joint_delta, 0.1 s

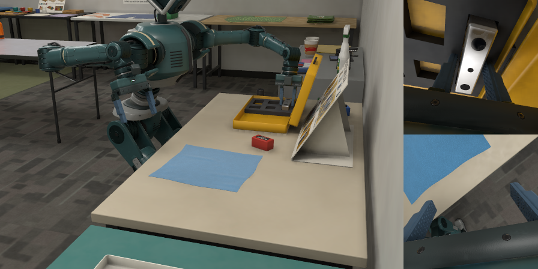R joints 84 126 -71 127 -86 77 20, 259 -514 158, 37 -9 -93, -28 -96 -1, 110. L joints 91 48 -98 90 99 -73 -39, 514 213 38, 3 -22 -98, 98 17 -1, 38. Torso joints 303. Base. Camera 1086 -1640 598, -44 83 -35, 88 47 -1

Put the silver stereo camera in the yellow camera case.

R500502490503495491500500 L510506509505507486504500 T505 B500500500
